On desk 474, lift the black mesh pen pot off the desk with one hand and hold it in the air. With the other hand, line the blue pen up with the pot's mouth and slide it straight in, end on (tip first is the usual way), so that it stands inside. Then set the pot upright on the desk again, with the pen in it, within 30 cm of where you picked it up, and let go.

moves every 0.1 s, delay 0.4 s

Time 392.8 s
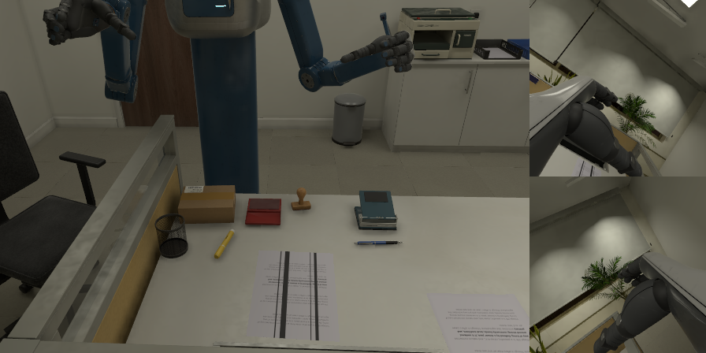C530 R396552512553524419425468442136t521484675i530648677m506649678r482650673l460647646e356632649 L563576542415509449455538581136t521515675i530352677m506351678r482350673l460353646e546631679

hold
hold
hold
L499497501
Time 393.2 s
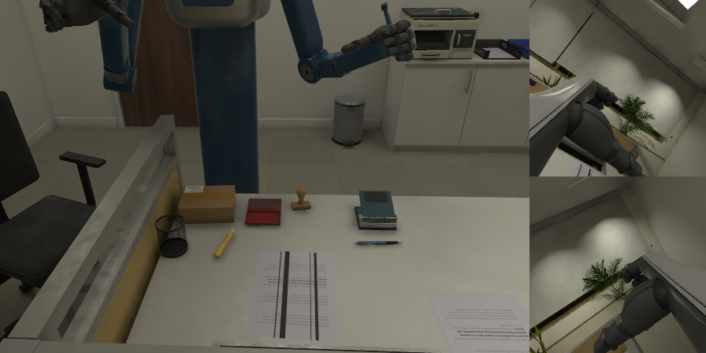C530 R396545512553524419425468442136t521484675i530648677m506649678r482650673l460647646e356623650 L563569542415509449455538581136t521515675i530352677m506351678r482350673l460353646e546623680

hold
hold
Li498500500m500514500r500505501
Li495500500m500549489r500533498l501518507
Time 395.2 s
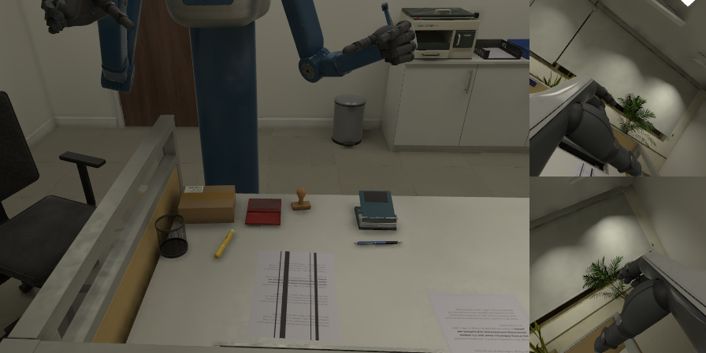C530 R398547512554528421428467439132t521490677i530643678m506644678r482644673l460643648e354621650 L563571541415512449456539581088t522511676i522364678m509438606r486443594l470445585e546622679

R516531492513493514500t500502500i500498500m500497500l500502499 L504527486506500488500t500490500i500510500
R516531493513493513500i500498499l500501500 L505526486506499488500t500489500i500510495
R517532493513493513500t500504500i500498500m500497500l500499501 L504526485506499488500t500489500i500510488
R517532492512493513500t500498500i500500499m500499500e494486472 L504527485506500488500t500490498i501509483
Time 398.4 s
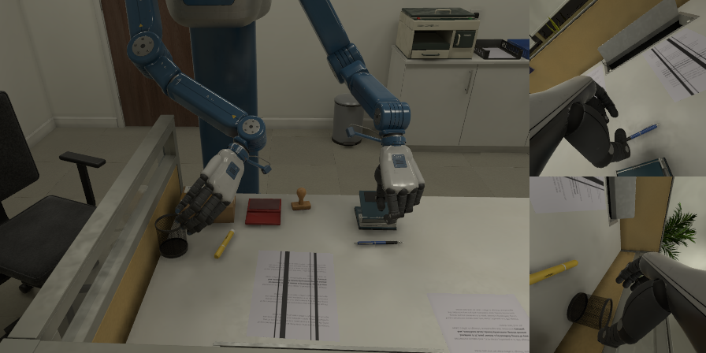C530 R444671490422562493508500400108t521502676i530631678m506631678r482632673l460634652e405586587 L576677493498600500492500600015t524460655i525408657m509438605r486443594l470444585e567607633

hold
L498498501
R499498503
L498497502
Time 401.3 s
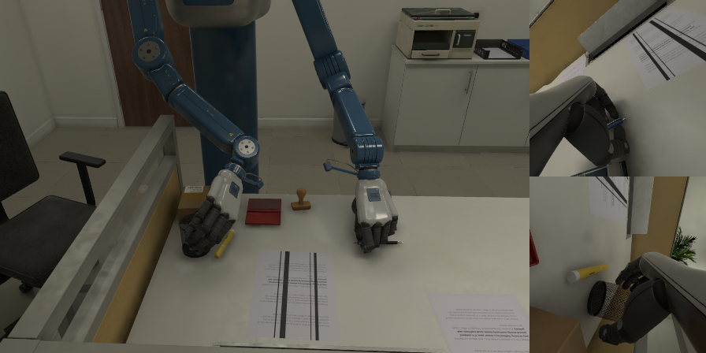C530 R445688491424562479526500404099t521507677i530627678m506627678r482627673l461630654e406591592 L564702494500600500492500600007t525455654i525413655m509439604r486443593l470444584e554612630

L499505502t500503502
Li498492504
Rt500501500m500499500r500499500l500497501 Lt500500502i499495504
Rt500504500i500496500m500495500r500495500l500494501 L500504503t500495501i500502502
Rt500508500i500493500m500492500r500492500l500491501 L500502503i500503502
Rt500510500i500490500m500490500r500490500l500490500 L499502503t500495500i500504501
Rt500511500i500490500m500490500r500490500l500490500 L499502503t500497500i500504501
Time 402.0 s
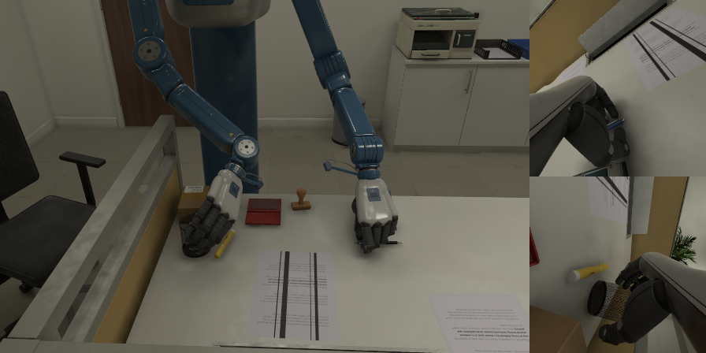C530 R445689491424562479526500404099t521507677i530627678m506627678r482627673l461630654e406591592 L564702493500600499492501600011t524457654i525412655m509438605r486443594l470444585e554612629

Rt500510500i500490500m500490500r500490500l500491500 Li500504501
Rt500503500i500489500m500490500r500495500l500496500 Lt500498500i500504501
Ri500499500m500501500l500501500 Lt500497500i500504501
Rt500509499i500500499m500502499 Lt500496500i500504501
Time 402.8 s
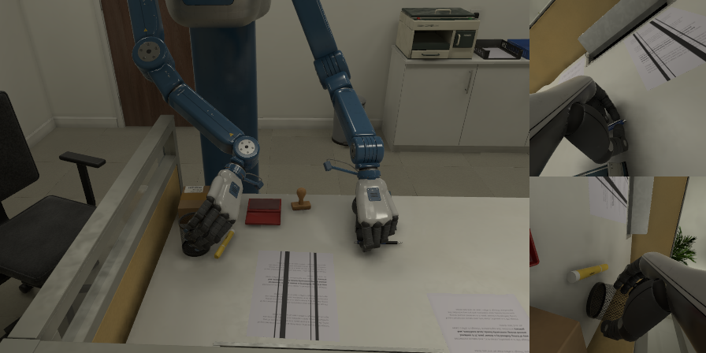C530 R445689491424562479526500404075t521517677i530613678m506613678r483610673l461612655e406591592 L564702493500600500492500600000t524449655i526420656m509438605r486443594l470444585e554612630

Lm500500495r500500496l501499496
Rm500495500r500498500 Lt501494498i501505499m500500495r500500496l501499496
R499495501 L499497502m500500496r500500496
R499491501 L499492502t501497499i500503499m500500496r499499496l500499497
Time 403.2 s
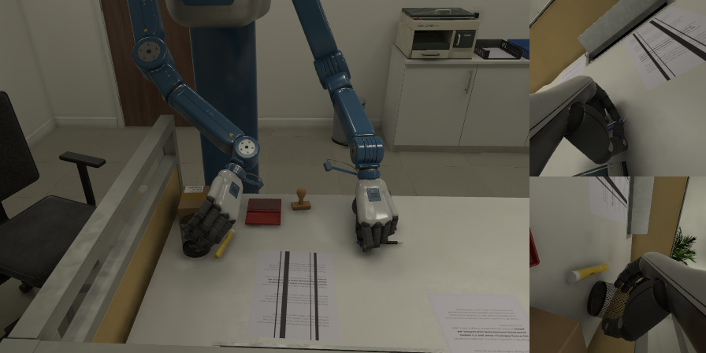C530 R445689491424562479526500404073t522520676i530615678m506614678r482611673l461612655e406591592 L564702493500600500492500600000t524448654i526420655m509438603r486443592l470444583e554612630

R502486498500497500500 L499488502t500498500i499502500m500499496l500499497
R505481495500494500500 L499486501
R510475490500490500500e488490488 L499483501500501502500t501496499i501504499m500499500r500498499l500499500
R515472486500487500500e486486485 L500480501501501504500t501495498i501505498
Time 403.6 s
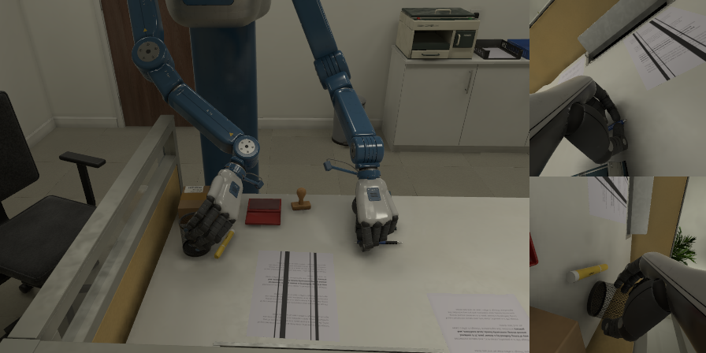C530 R445688491424562479526500404072t522520676i530614677m506613678r482609673l461611655e406591592 L564702494500600500492500600000t525447654i527421656m509439596r487443586l470443578e554612630

R520468483500484500500 L502474500501502507500t501494498i501506498m500499500r500498499l500500499
R523467483501482500500 L502471500501502510500t501493497i501506497m500500498r499499498
R525466484500481500500 L502468500501503512500t501492497i501506497m500500498r499499498l500500498
R525466486500481500500 L502468501502503513500i501506497m500500498r500499498
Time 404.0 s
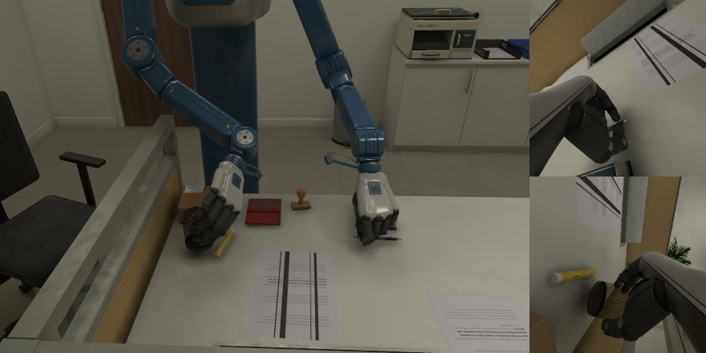C530 R449680487427562470537500407072t522520677i530614677m506613678r482609673l461611655e399590589 L564696494498600500493500600000t524448654i526421656m509437593r486442584l469442576e556612632

R526467489500481499500 L502467501502503513500t501491496m500499498r500499498l500499498
R526468490500481499500e487480486 L500468501502503512500
R527472492500480499500e490480486 L499468501502503512500
R527476493500480499500e492482488 L500468502502502513500
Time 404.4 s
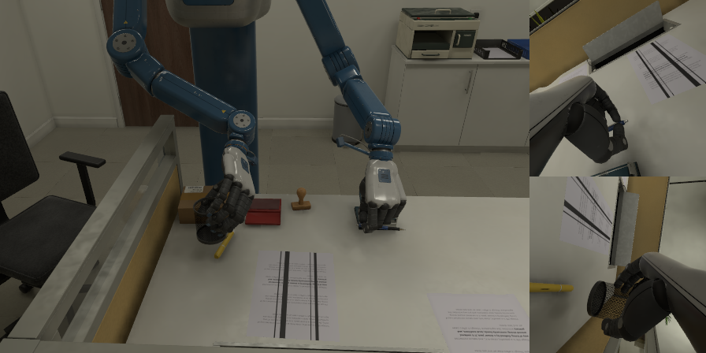C530 R460666479437561452561501420072t522520677i530614677m506613678r482609673l461611655e390583583 L564685494485599502496498600000t524448655i526422656m509437592r485440582l469442574e562609632

R527482496500480499500e495485490 L500469502502502513500
R527486498500481499500e498486491 L499469503501503512500
R526492501501481499500 L498469503501503512500
R525496502501480499500 L497470503502503512500
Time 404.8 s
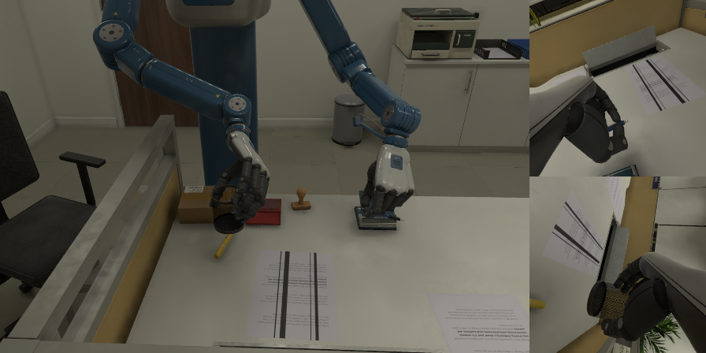C530 R473654474453561436581501441072t522520677i530614677m506613678r482609673l461611655e384576577 L563672494468595505501495600000t524447655i526422656m509436590r486440580l468441572e567606630

R524498504500480499500 L496470504502503513500
R524499506500480499500 L496470504502503513500
R524499509501480499500 L495470504502503512500
R523498510501480499500 L494470505502503512500
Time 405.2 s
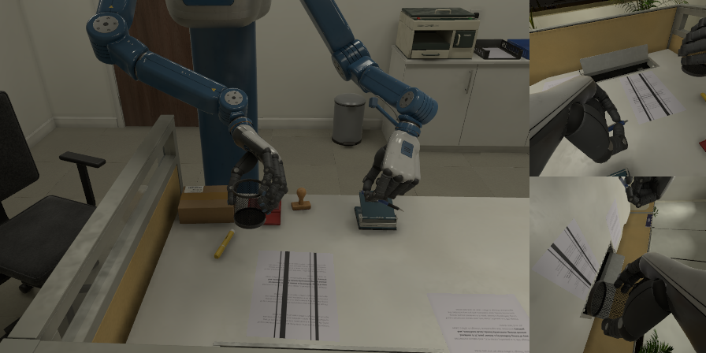C530 R486650473473562426594501466072t522520677i530614677m506613678r482609673l461611655e381570573 L562659495453588507505495600000t524447655i526422656m509436590r486440580l468441572e570603628

R521498512501480499500 L494472506502503512500
R519498513501481499500 L493472507502503513500
R518499515501481499500 L491472507502503513500
R517499516501480499500 L490473507502503512500
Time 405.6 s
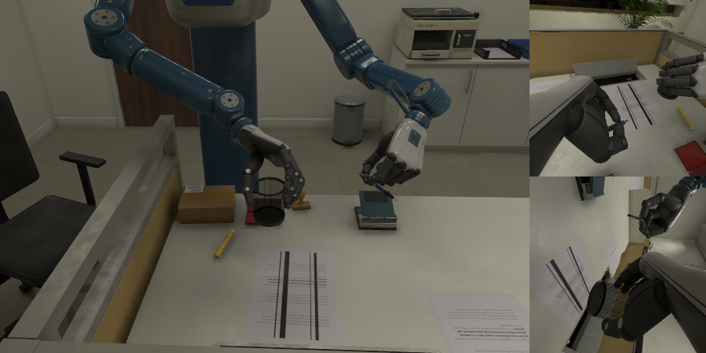C530 R498650476495561421600501495072t522520677i530614677m506613678r482609673l461611655e381565570 L560647497439578511510494599000t524447655i526422656m509436590r486440580l468441572e572601626

R515499518501480500500 L489474508502503512500
R513498518501480500500 L488474509502503512500
R512498520501481500500 L487475510502503512500
R510499520501481500500e517493498 L486476510502503512500
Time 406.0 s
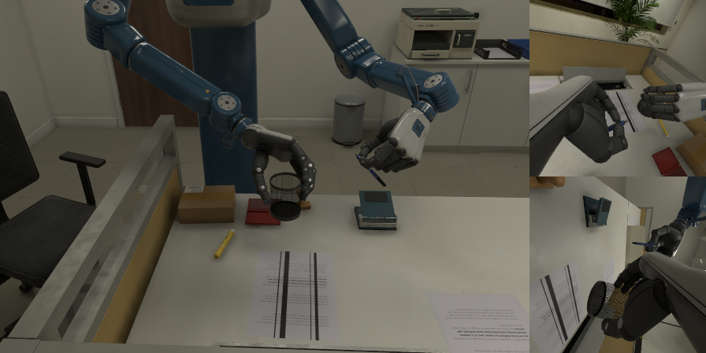C530 R508650482518561423597501523072t522520677i530614677m506613678r482609673l461611655e383558567 L556635499426566515515494599000t524447655i526422656m509436590r486440580l468441572e572600624

R509499522501480500500e515501501 L485478511502503513500
R506500523501480501500e513506503 L483479512502503513500
R504499523501481501500e513509503 L483480512502503512500
R502499523501481500500e513512505 L482480512502503512500
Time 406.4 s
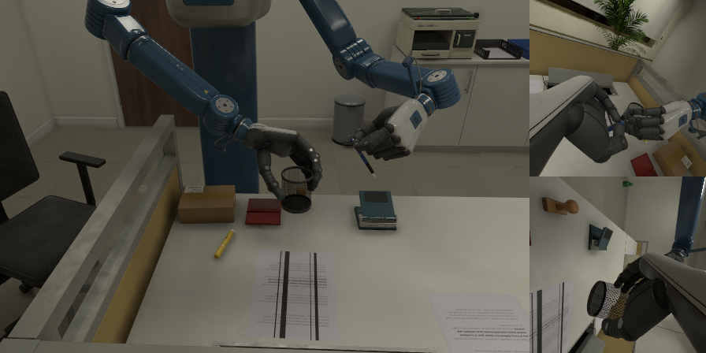C530 R515650490539561431587501550072t522520677i530614677m506613678r482609673l461611655e386551564 L551624503417553519520495598000t524447655i526422656m509436590r486440580l468441572e571601623

R500499522501481500500e513515506 L481481512501503512500
R498500523501481501500e515517507 L481482513501503512500
R496500523501481501500e516517508 L480483513502504512500
R494499523501481500500e518516508 L479484513502504512500
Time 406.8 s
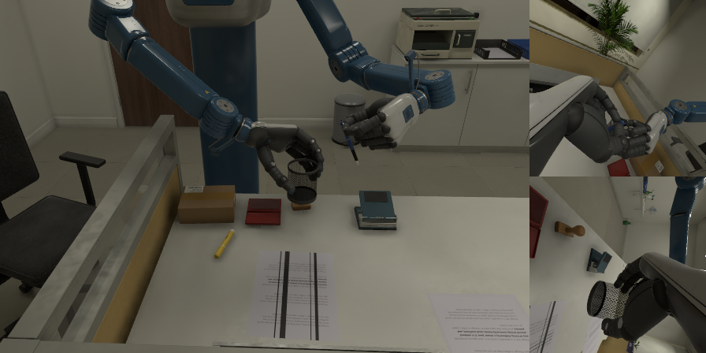C530 R519650500557561446568501573072t522520677i530614677m506613678r482609673l461611655e388551564 L544615507410537523524497597000t524447655i526422656m509436590r486440580l468441572e567603624

R492500523501481500500e520516508 L477486513502503512500
R491499522500481501500e522515508 L476488514502503513500
R489500520500483501500e522512507 L474491514502503513500
R489500517501485501500e524507506 L473495513501503512500
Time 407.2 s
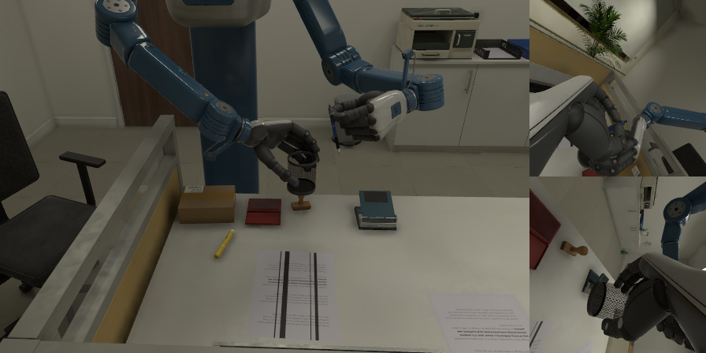C530 R519650510571561465545500589072t522520677i530614677m506613678r482609673l461611655e390557567 L535607512406521528528500596000t524447655i526422656m509436590r486440580l468441572e562607626

R491500513501488501500e524504505 L475499512501503510500
R494498510500491501500e521502503 L479502510501502509500
R496499506500495501500t499513499i499492500m500495499r500498499 L484504508501501506500
R498499504 L487504506
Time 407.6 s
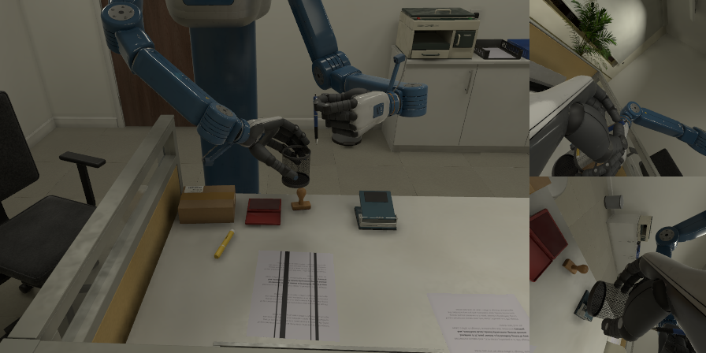C530 R515650520578561485519500598072t522520677i530614677m506613678r482609673l461611655e394562569 L525601518405503531531503595000t524447655i526422656m509436590r486440580l468441572e554612629

hold
L496499502
hold
hold
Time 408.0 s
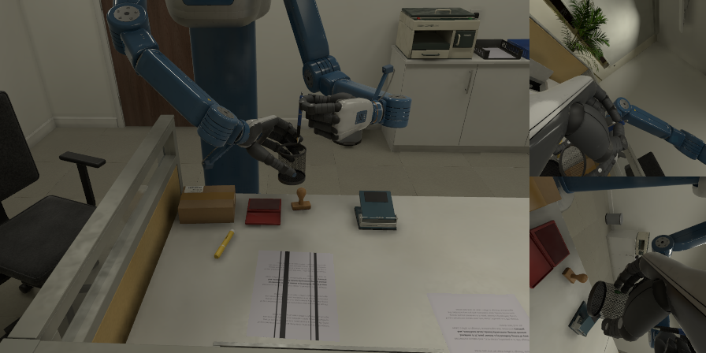C530 R513650523579561493508500600072t522519677i530614678m506613678r482609673l461611655e398563570 L517602521406493533533506594000t524447655i526422656m509436590r486440580l468441572e545616632

hold
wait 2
R498498502
hold
hold
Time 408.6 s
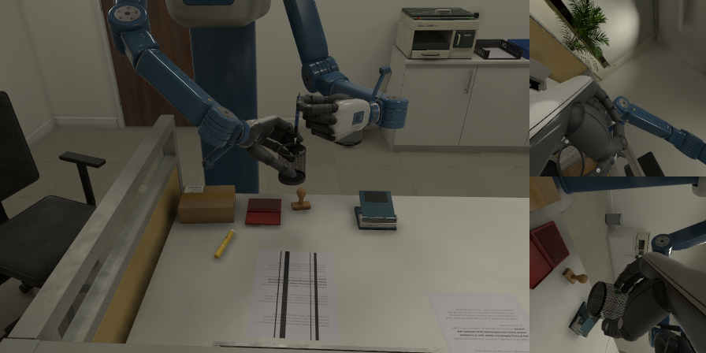C530 R513650523578562494508500600072t521519677i529614678m506613678r482608672l461611655e398563570 L516603521406493533533506594000t524447655i526422656m509436590r486440580l468441572e544617632

hold
L499504504501500499500
L498511505502500499500
L499519505503500499500
L499524503503501498500
L500526501
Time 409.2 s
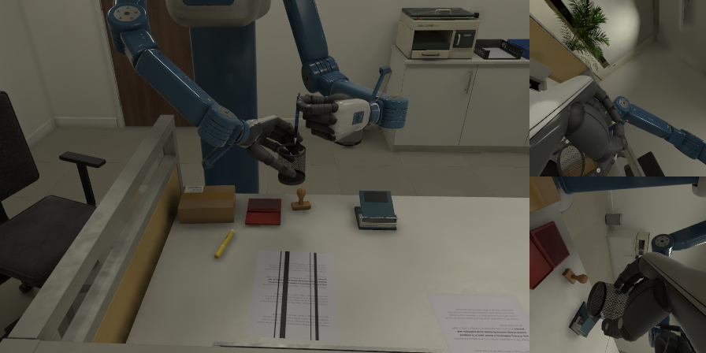C530 R513650523578562494508500600072t521519677i529614678m506613678r482608672l461611655e398563570 L516603521406493533533506594000t524447655i526422656m509436590r486440580l468441572e544617632

L499526499
L499527499
L499526500
L499523501
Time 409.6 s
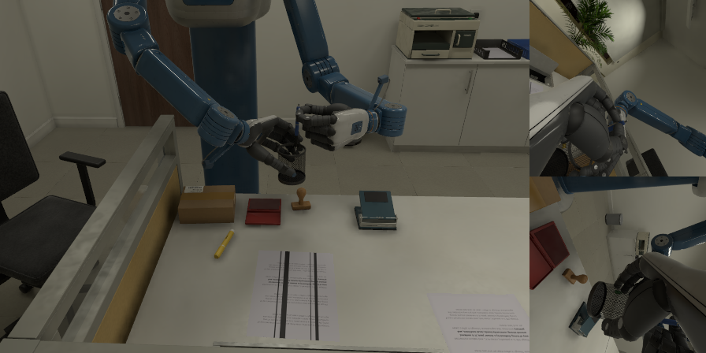C530 R513650523578562494508500600072t521519677i529614678m506613678r482608672l461611655e398563570 L516612523406493534534501594000t524447655i526422656m509436590r486440580l468441572e545617634

L499519501
L499514501
L499510501t502493496i501504498m500500499r500499499
L499505501t500498499i500502500r500500499
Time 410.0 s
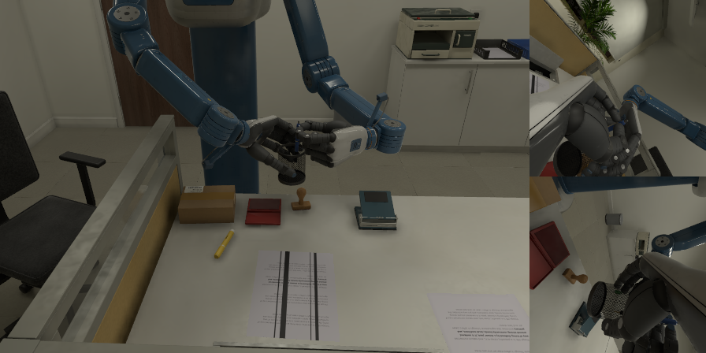C530 R513650523578562494508500600072t521519677i529614678m506613678r482608672l461611655e398563570 L516624522406493534534501594000t524447655i526422656m509436590r486440580l468441572e544616631

L499501501t500501500i500499500m500500501r500501500
Lm500500501
L499499502t500501500
Lt500504500i499495500m500503505r500503504l501502505
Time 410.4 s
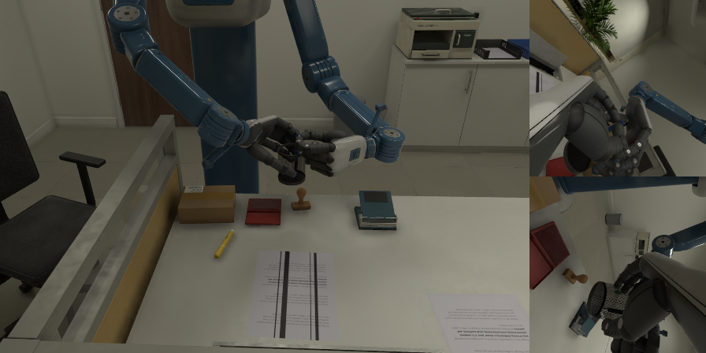C530 R513650523578562494508500600072t521519677i529614678m506613678r482608672l461611655e398563570 L516630522406493534534501594000t525447655i526422656m509436589r486439580l468441572e544616630

Lt500507499i499491500m500502510r500502509l501502504
Lt500505500m500501510r500501507l501502508
Lr500500504l500501505
Lm499500503r500500503l500500504
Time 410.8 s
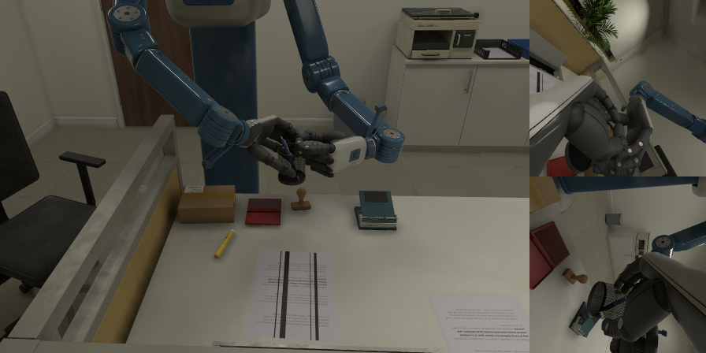C530 R513650523578562494508500600072t521519677i529614678m506613678r482608672l461611655e398563570 L516631522406494534534501594000t524449655i526421656m509436590r486441580l468441573e544616630

L500498501m499500503r500500503l501500502
L503497500m500500503r500500503l501500502
L506497498m500500503r500500503l501500502
L510496497r500500503l500501502
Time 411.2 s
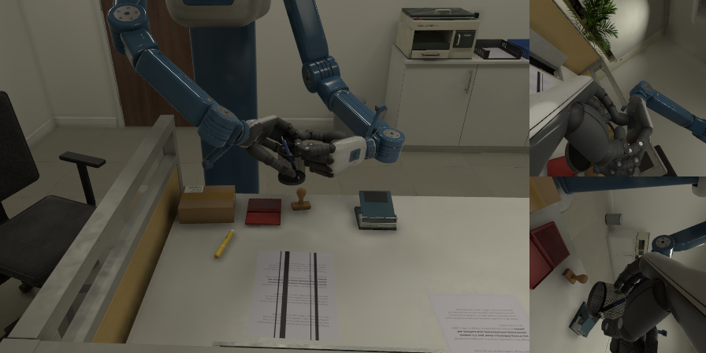C530 R513650523578562494508500600072t521519677i529614678m506613678r482608672l461611655e398563570 L516631522406494534534501594008t524454655i525412656m509438601r486443589l469444581e544616630

R501498501500502500500 L514495496t500503499i499497500
R505498499500506500500 L519495494t500507499i499493500
R509498497500510500500 L521495493t499510500i498491500l501500500
R513497494500515500500 L521494493t499510502i499491500
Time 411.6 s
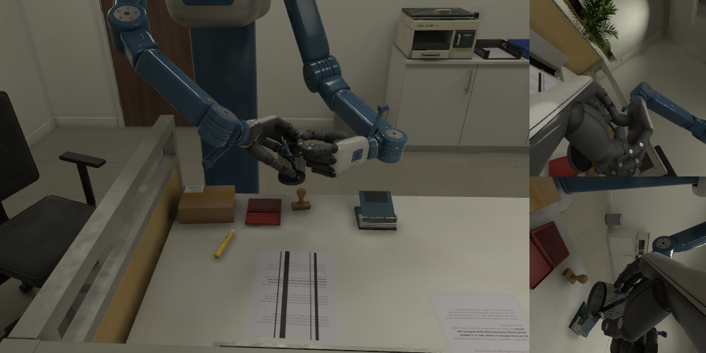C530 R513650523578562494508500600072t521519677i529614678m506613678r482608672l461611655e398563570 L518630521406494534534501594008t524454655i525412656m509439605r486443593l470444584e545615629

R515497491499518499500 L522493494t499506501
R515497490499519499500 L522493494t500503499
R513497490500519499500 L522493495500498500500
R511497489500519499500 L522493495500495500500
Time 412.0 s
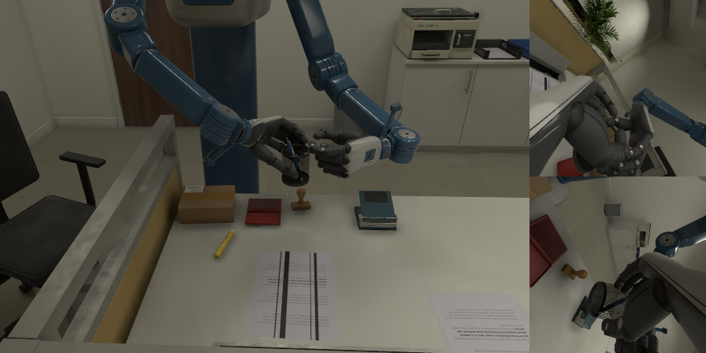C530 R515650522577562488516500599072t521519677i529614678m506613678r482608672l461611655e396563570 L526629518406494534534501594018t524461654i524405656m509439605r486443594l470445585e550612624

R509497489499520499500 L522494497500492500500
R506497489499520499500 L523494501500490499500
R504497489499519499500 L523494504500490500500
R503497489499519499500 L523494507500490500500
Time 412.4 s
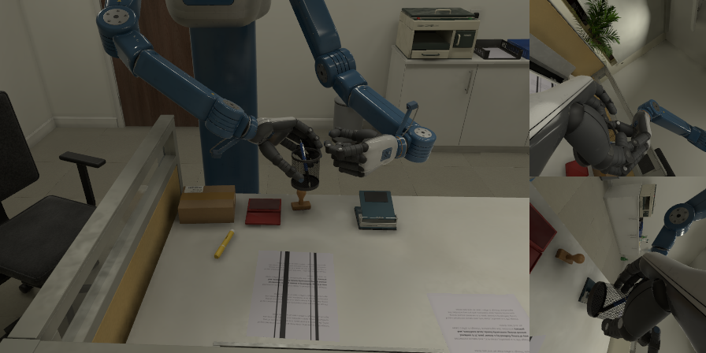C530 R523650515569563465545500589072t521519677i529614678m506613678r482608672l461611655e390565570 L537627515405493532532501595027t523467654i524400656m509439605r486443594l470445585e555607619

R502497489499519499500 L522495508500490500500
R499497489499519499500 L523496510500490500500
R498498490499519499500 L522496511500490501500
R496499491499519499500 L521496512500490501500
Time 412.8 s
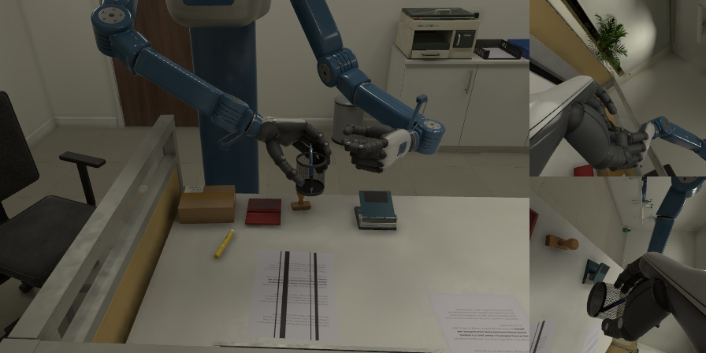C530 R526650509556563446569500572072t521519677i529614678m506613678r482608672l461611655e386564570 L547625514402494519519501598027t523467654i524400656m509439605r486443594l470445585e558608624

R495502492499518500500e521475491 L521496513500490501500
R491506492499519500500e521484495 L522495514500491501500
R490510493500519500500e519496500 L521496514499491501500
R488512493499519500500e515508504 L520496514499490500500
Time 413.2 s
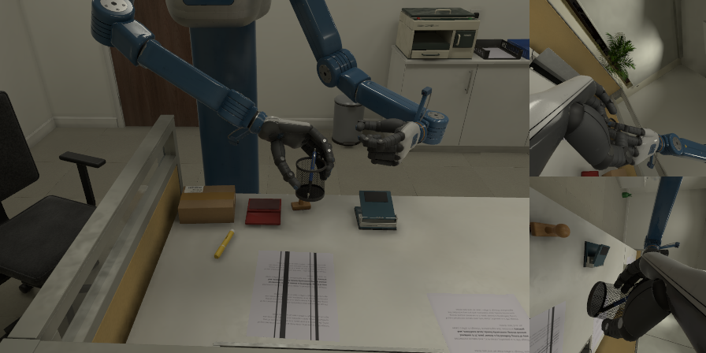C530 R525651503539562432587500549072t521519677i529613678m506613678r482608672l461611655e388556566 L557624517400494504504501600027t523467654i524400656m509439605r486443594l470445585e559612634

R486515496499519501500e510520508 L519496514500490500500
R485518498499519501500e506531513 L519496515500491501500
R484519499499520500500e504539518 L519496516500491501500
R483521500499520500500e504546522 L520497515500490501500
